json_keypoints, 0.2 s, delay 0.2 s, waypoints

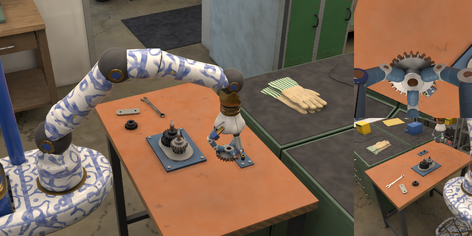R 558 -203 139, 1 -1 -100, -6 100 -1, 25, tips 0 -22 132, 19 10 132, -17 10 132. Base. Camera -28 -1233 1078, 31 76 -57, 92 -39 -2
{"arm": {"points": [556.3, -202.3, 259.2, 559.1, -226.1, 139.5, 556.5, -180.8, 139.0], "thumb": [0.0, -21.6, 131.9], "index": [18.6, 9.9, 132.1], "middle": [-16.8, 9.6, 131.7]}, "base": [0.0, 0.0, 0.000]}

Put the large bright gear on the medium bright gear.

{"arm": {"points": [519.6, -110.9, 259.2, 521.7, -127.2, 139.4, 518.8, -96.6, 139.1], "thumb": [0.0, -11.6, 125.9], "index": [3.2, 1.5, 121.2], "middle": [-2.4, 1.6, 121.8]}, "base": [0.0, -0.3, 0.000]}
